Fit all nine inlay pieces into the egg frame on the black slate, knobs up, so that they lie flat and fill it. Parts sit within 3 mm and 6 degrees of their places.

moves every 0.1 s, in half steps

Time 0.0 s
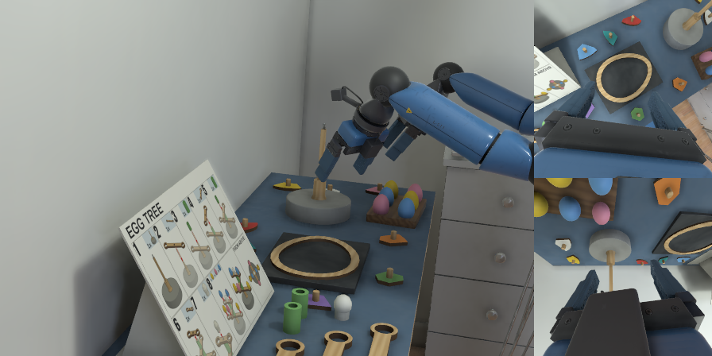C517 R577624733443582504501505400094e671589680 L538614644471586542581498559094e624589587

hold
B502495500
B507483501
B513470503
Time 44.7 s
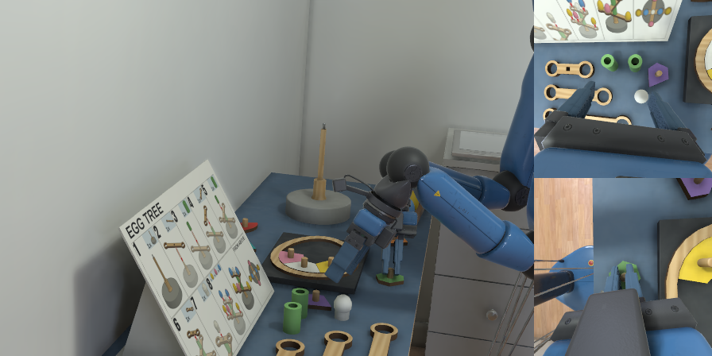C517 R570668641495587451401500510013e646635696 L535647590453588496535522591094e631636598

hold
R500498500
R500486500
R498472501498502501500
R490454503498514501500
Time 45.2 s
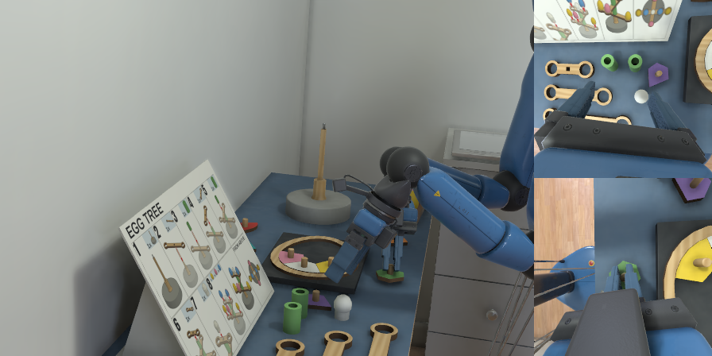C517 R569665641494587450401500511012e645635696 L535647590453588496535522591094e631636598

R480440506500530500500
R465442511502552499500
R454454515499570498500
R445462519500578500500
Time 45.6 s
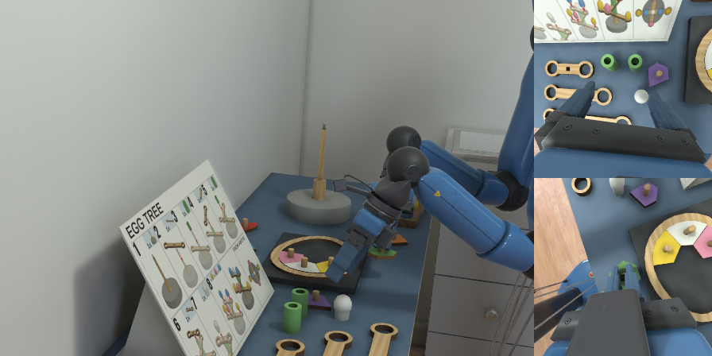C517 R562653644477587456412500547012e644635695 L535647590453588496535522591094e631636598

R440468524500578500500
R439474525500578500500
R439482527500580500500
R438486528500580500500
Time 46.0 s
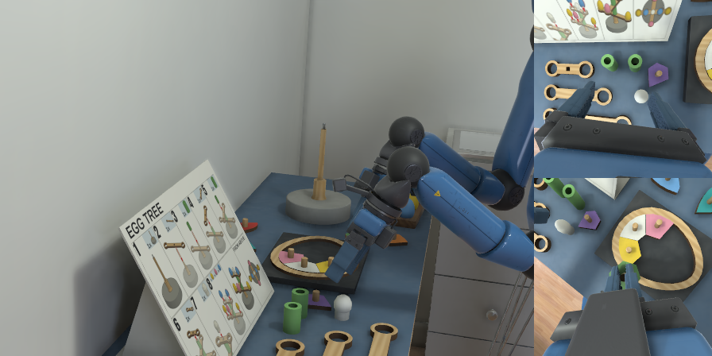C517 R549647650456587477454500589012e639633692 L535647590453588496535523591094e631636598

R440494528500580500500
R443502529500580500500
R445510528500578500500
R452522525500574500500
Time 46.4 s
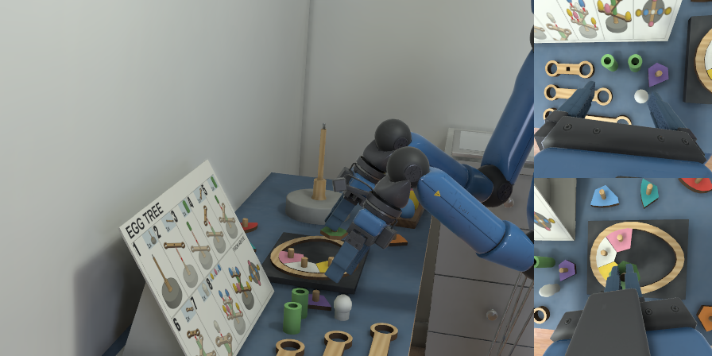C517 R537647655451587503506500600012e629629685 L535647590453588496535523591094e631636598

R461534520501566502500
R475544513501546502500
R488546506500524500500
R496536505498510501500
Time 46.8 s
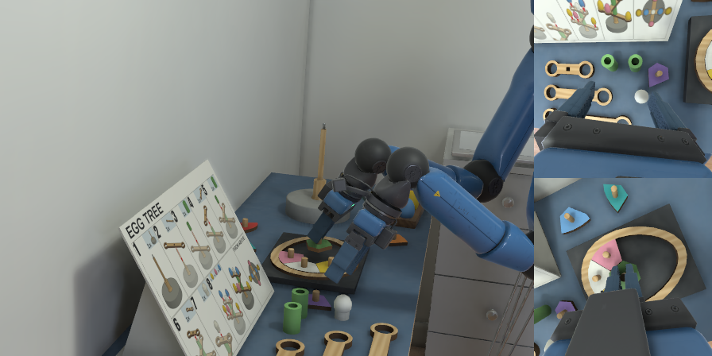C517 R529657659457587524548499588012e623625681 L535647590453588496535522591094e631636598

R498520501
R500510500
R502504499
R502502499
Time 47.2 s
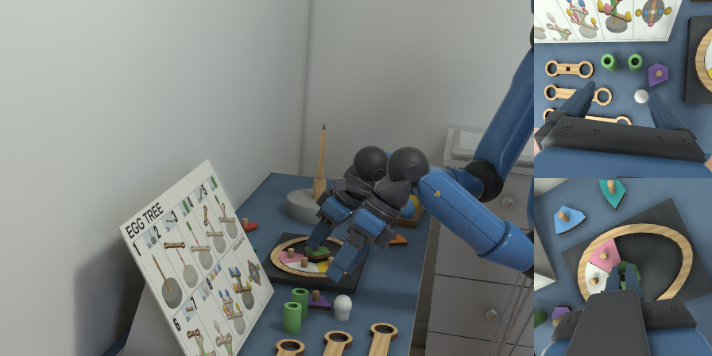C517 R529660659456587524549500587012e624626682 L535647590453588496535523591094e631636598

hold
hold
R500502500
R500508500
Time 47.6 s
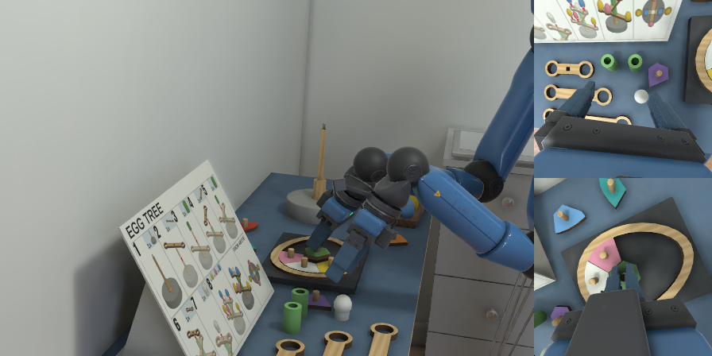C517 R529660659456587524549500587012e624626682 L535647590453588496535522591094e631636598

R500510500
R500510500
R499510498
R498508496
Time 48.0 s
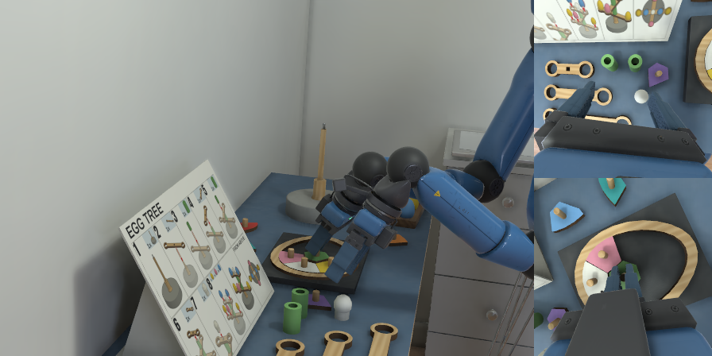C517 R529663659456587524549500587012e624626682 L535647590453588496535522591094e631636598

R497506495
R499506494
hold
hold
hold
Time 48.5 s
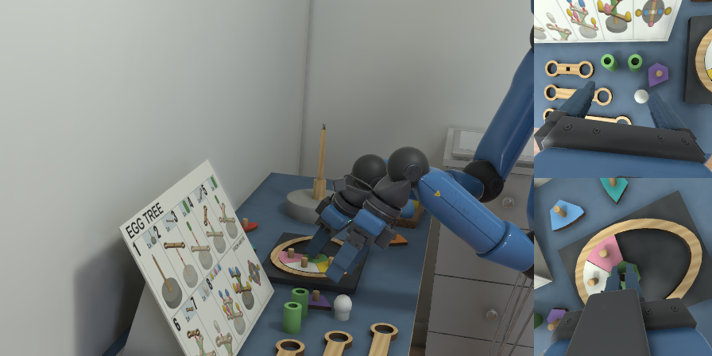C517 R529664658456587524549500587012e624626682 L535647590453588496535523591094e631636598

R500500500499500498516
hold
hold
hold
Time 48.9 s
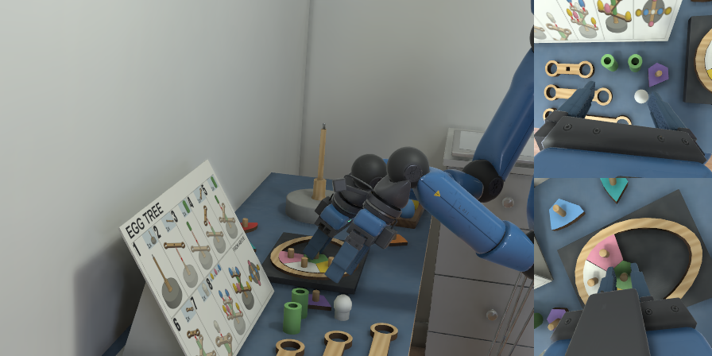C517 R529664658457587524549500587028e623626682 L535647590453588496535522591094e631636598

hold
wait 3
R500488500
R499474503
R495458507
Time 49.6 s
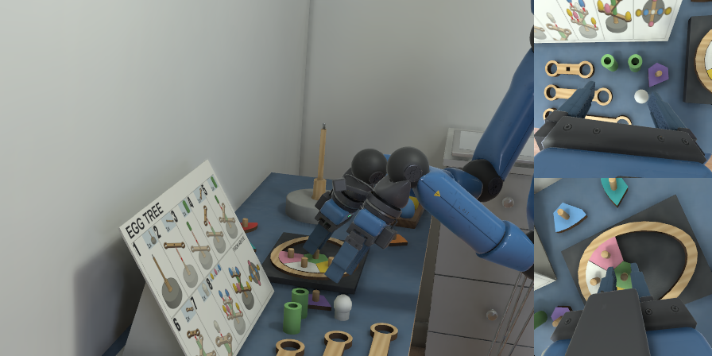C517 R528660659457587524549500587028e623625681 L535647590453588496535522591094e631636598

R485448519500502500500
R470446542
R456452563500504500500
R446466575501506502500
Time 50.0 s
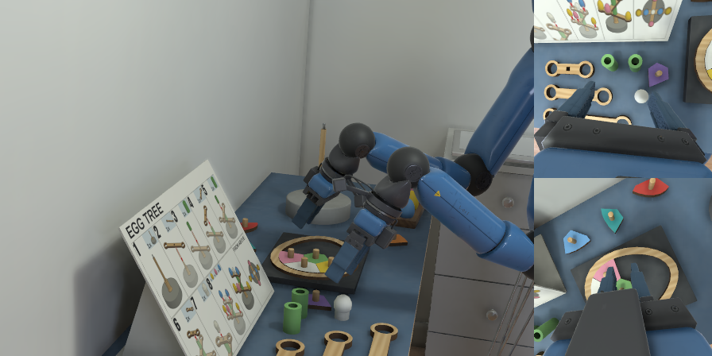C517 R521649669457587525551501586028e617623683 L535647590453588496535522591094e631636598

R444478583
R443488586500504500500
R443494586500506500500
R443500586502506499500
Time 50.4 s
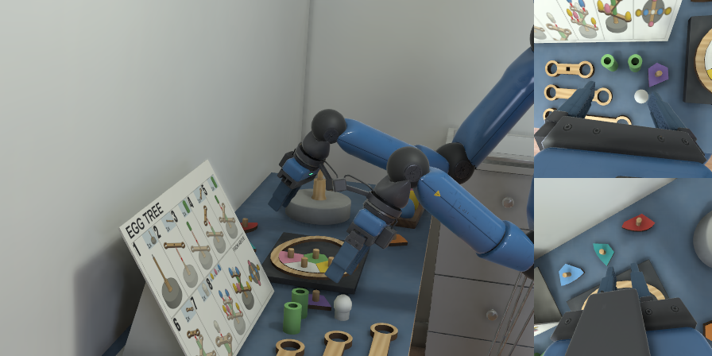C517 R508647688458587526554500584028e608618689 L535647590453588496535522591094e631636598

R443504586501504502500
R442512584501504502500
R445520580500504500500
R450528573500504500500
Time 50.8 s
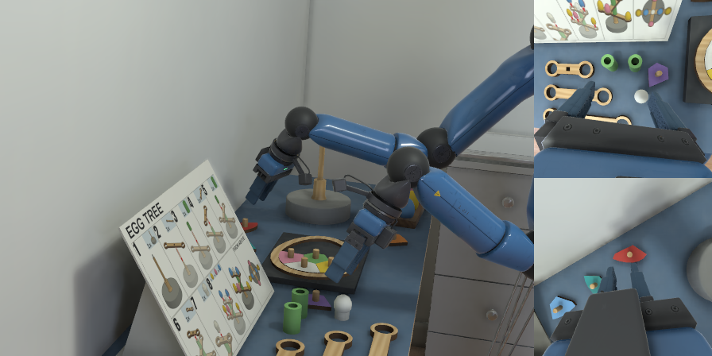C517 R495651707459587528557500582028e599611696 L535647590453588496535523591094e631636598

R458536562501504502500
R471542540
R485544519
R496534506
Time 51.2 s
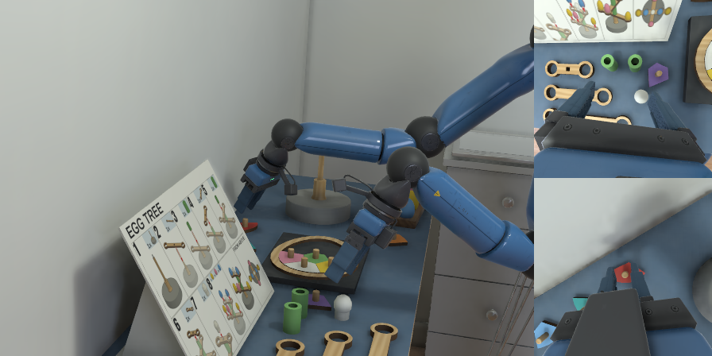C517 R490660715460587529558500582028e593606700 L535647590453588496535523591094e631636598

R498520501
R500510500
hold
R502500499
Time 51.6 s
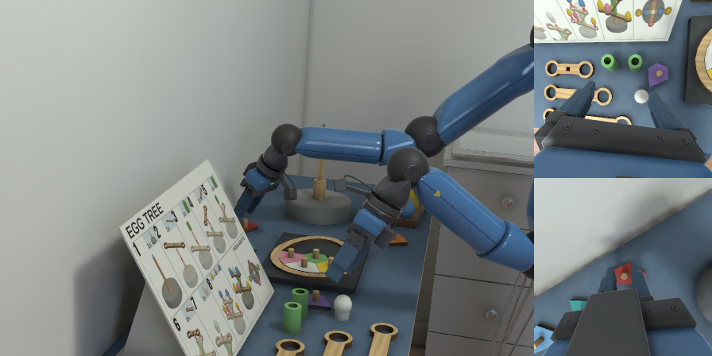C517 R490662715459587529558500582028e593606700 L535647590453588496535522591094e631636598

hold
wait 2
R500510500
R500520500
R500522500
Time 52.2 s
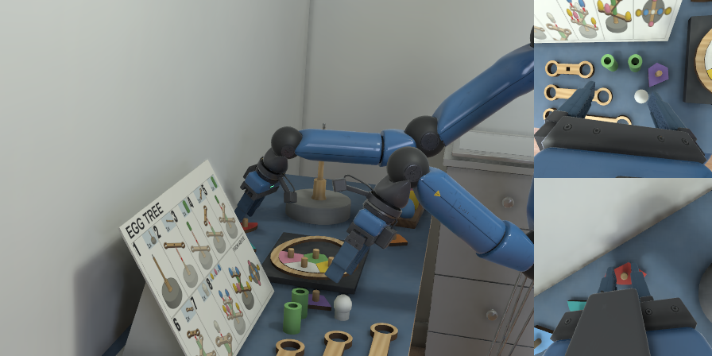C517 R490664715459587529558500582028e593606700 L535647590453588496535522591094e631636598

R500520500
R500514500
R502508499
hold
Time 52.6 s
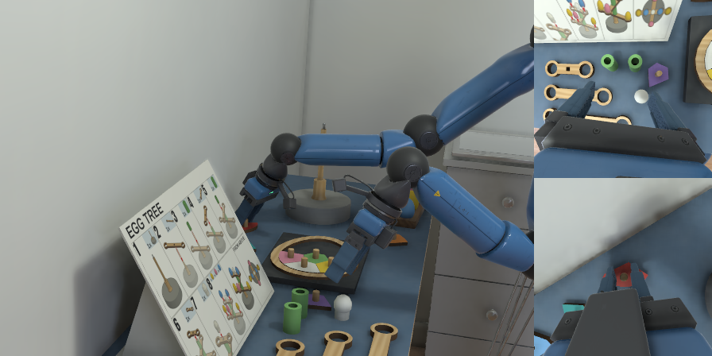C517 R490667715459587529558500582028e593605700 L535647590453588496535522591094e631636598

hold
R500500500
hold
R500498500500502500472
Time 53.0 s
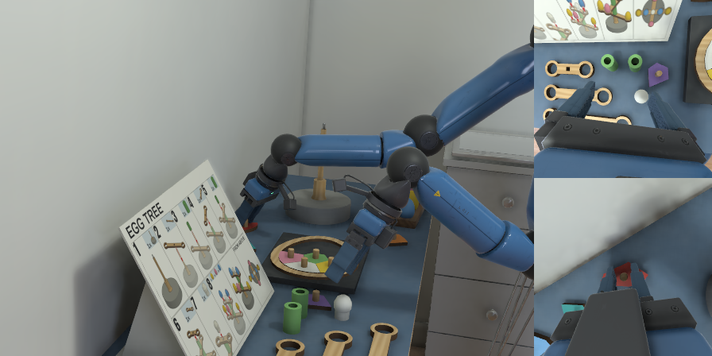C517 R490668715459587529558500582028e593605700 L535647590453588496535522591094e631636598

R500498500
R500500500500500500500
hold
hold
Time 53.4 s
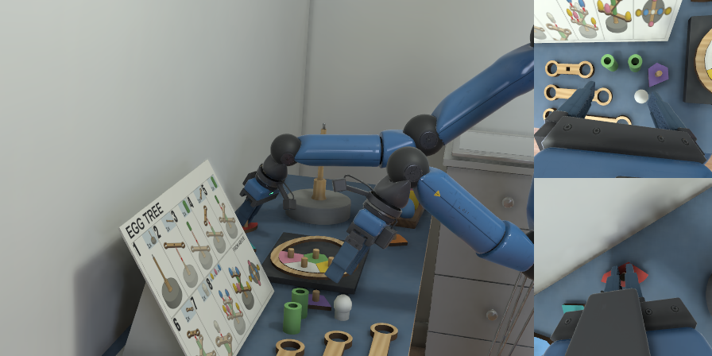C517 R490668715459587529558500581013e593605700 L535647590453588496535522591094e631636598

hold
R500498500
R500488500
R502474499
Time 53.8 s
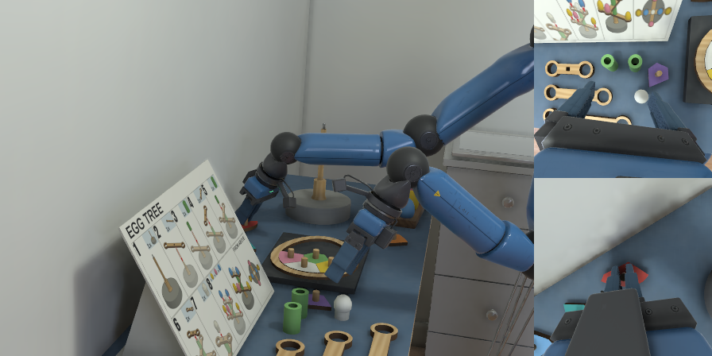C517 R489666715459587529558500581012e593605700 L535647590453588496535522591094e631636598

R508456494500494500500
R516442487500488500500
R532438475500472500500
R549444459500454500500
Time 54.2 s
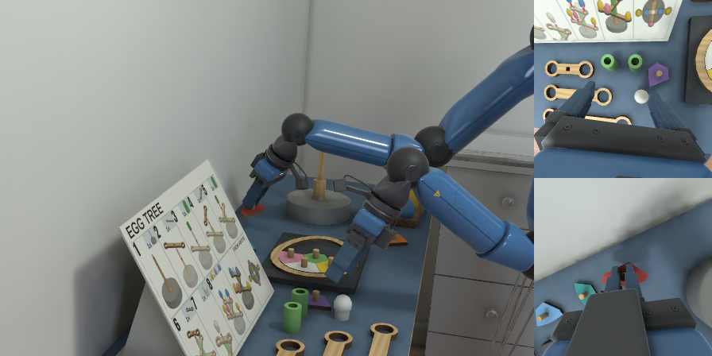C517 R493655711456587524549500587012e599612700 L535647590453588496535522591094e631636598

R564454449500444500500
R571462446500440500500
R574472442500440500500
R575480441500440500500
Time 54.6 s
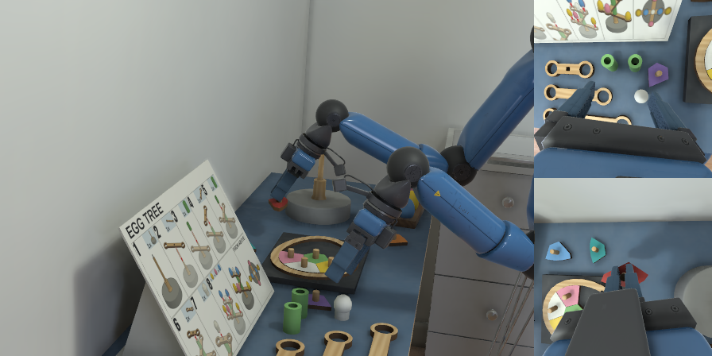C517 R511646698449586500501500600012e613623700 L535647590453588496535522591094e631636598

R579490439500438500500
R580498441499438498500
R580508441501438497500
R579520444501438497500
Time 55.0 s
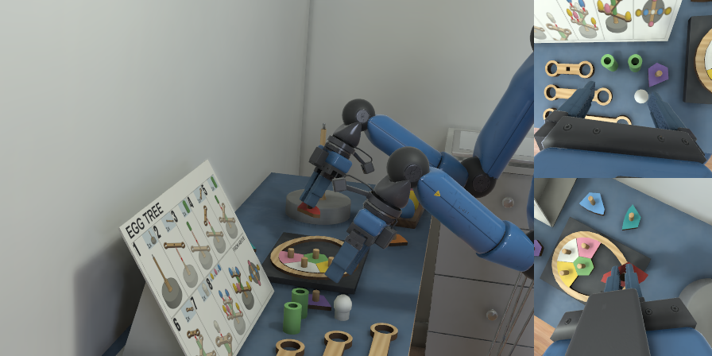C517 R526645686454586481461499592012e625629701 L535647590453588496535522591094e631636598

R573534449499446498500
R559544458497458499500
R536548475500474500500
R517548489500488500500
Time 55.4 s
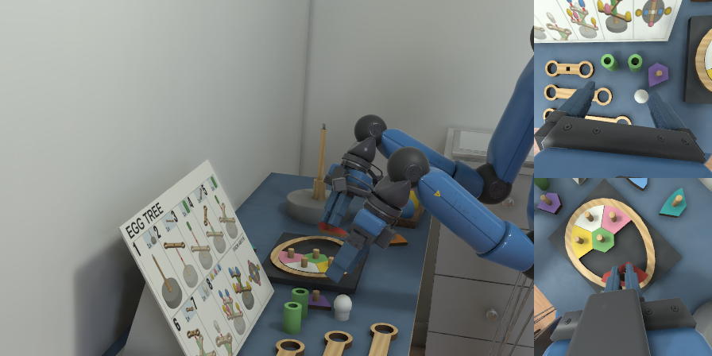C517 R539655677463587467433500574012e635633701 L535647590453588496535522591094e631636598

R504536495
R500520500
R500510500
hold
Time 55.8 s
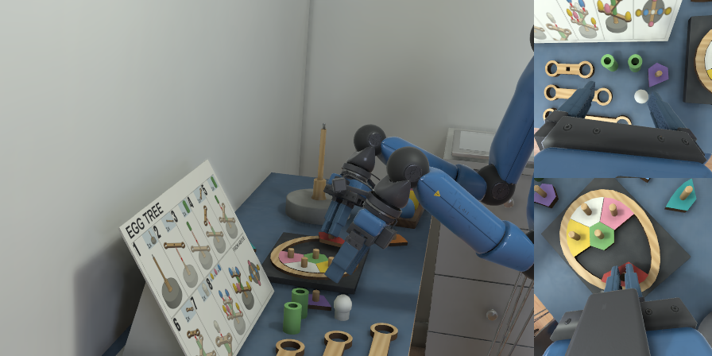C517 R539660677463587466432500574012e637633701 L535647590453588496535522591094e631636598

R500500500
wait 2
R498504501500502500500
R498508501
R500510500
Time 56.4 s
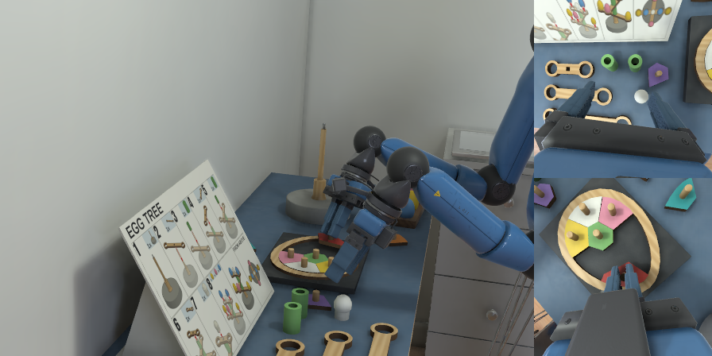C517 R539661677463586466433500574012e637633701 L535647590453588496535522591094e631636598

R502510499
R503510501
R502508504
R502506504
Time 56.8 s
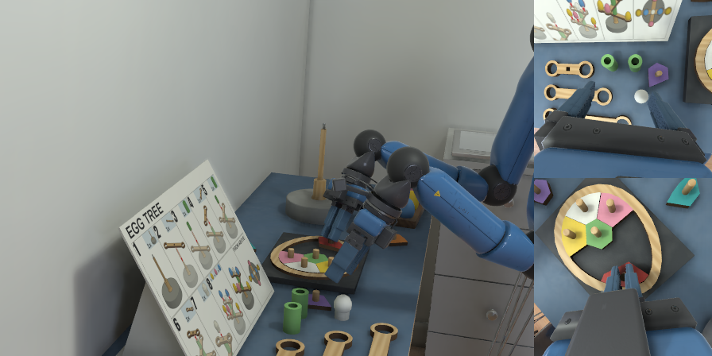C517 R539663677463586466433500574012e638633701 L535647590453588496535522591094e631636598

R504506503
hold
hold
hold
R500502500502500499516
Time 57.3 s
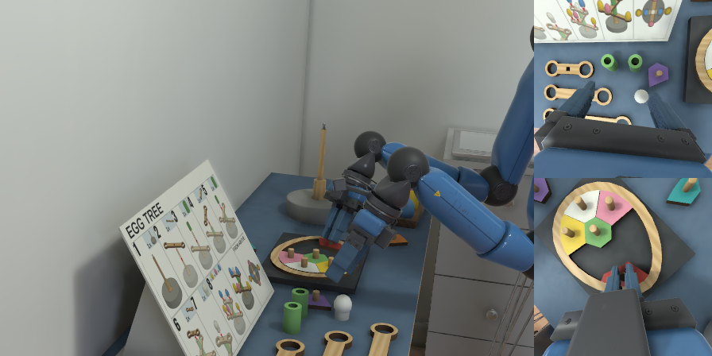C517 R540664678463586466433500574012e639634701 L535647590453588496535522591094e631636598

hold
hold
hold
hold
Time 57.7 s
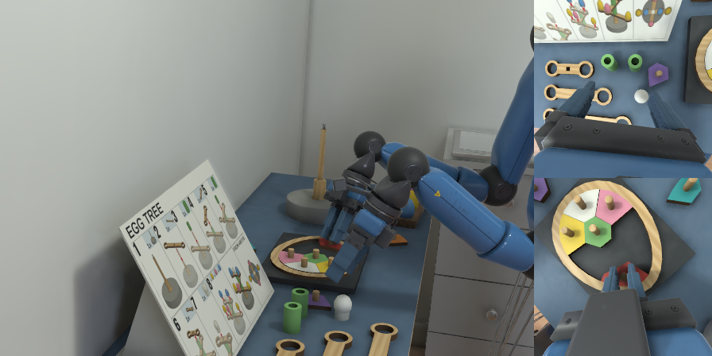C517 R540664678463587467433500574019e638634701 L535647590453588496535522591094e631636598

hold
hold
hold
R500486500 L496500509500500500460
R499470503 L488500524498504501460
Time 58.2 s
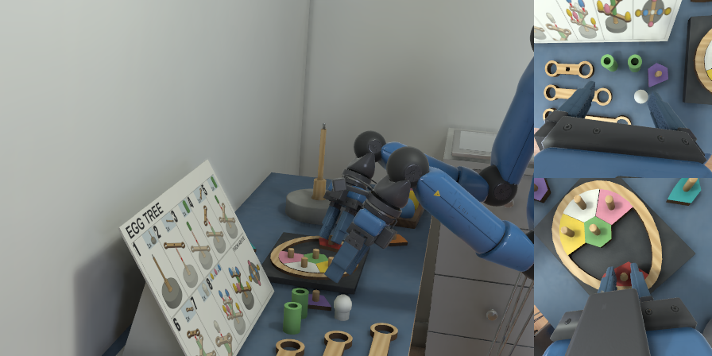C517 R540663678463587467433500574028e638633701 L535647591453588496535522591094e630636598

R496448513501504502500 L478498545494512501460
R491434527505506504500 L468498561487522500500
R484428551510512506500 L461496574477536498460
R477428573515518508500 L458494580470550498460
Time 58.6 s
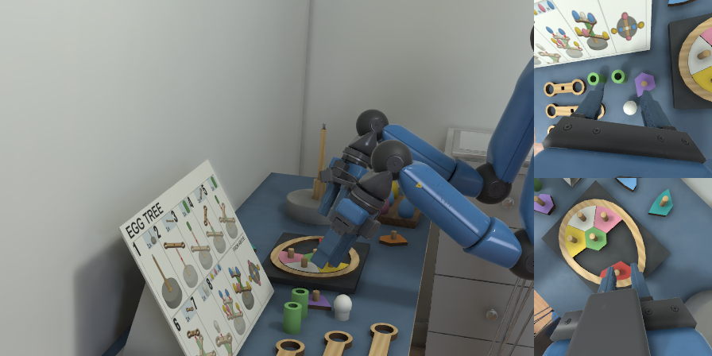C517 R538649684459587472437495578028e634632702 L528647604453588495550532580057e624636599

R474436585519518506500 L456494581465556498471
R475444592520518503500 L458494580464556496500
R475448596520518503500 L458492580466556495500
R475450596519518502500 L457492578466556495500
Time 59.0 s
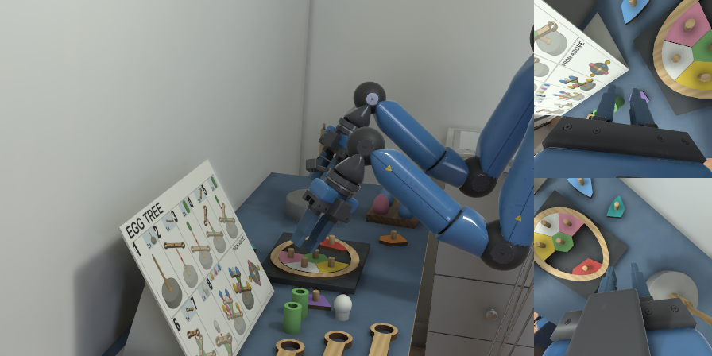C517 R533638702453588489448483583028e626629705 L520646620452587491576546547028e612634605

R476454593518518500500 L457494578466556495500
R477458586515516499500 L458496580465556493500
R480466571513512498500 L458496580465556493500
R485474555508508498500 L458498580465556493500
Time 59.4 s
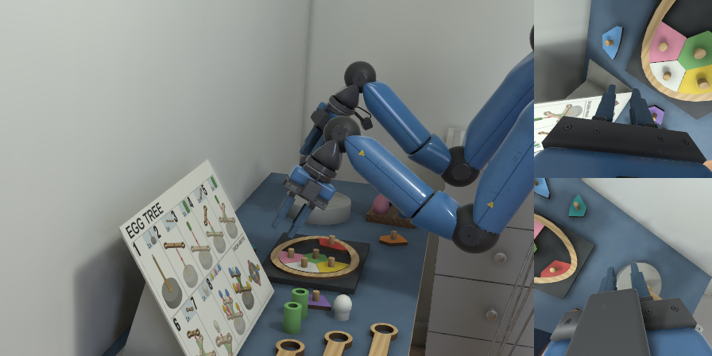C517 R527627723453588507459472587028e617624709 L509645640452587488588547491028e601629614

R490482537 L458500580466554491500
R493488522 L458502580465554489500
L460506579465556489500
L459510577466554491500
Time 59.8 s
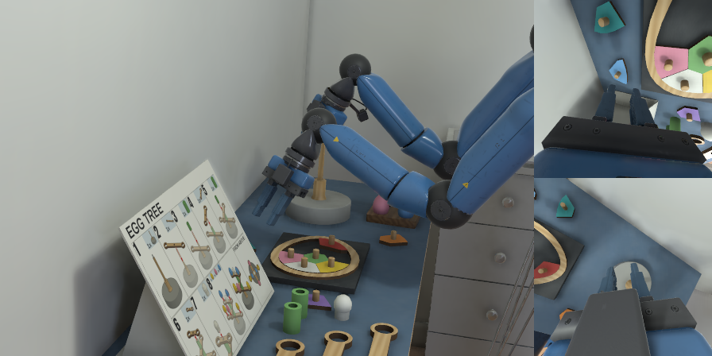C517 R525624729454588509460471587028e614622712 L499646658453587484577531444028e590621626

L460518579467554488500
L461524576469552487500
L464532570472546490500
L468540561478536491500
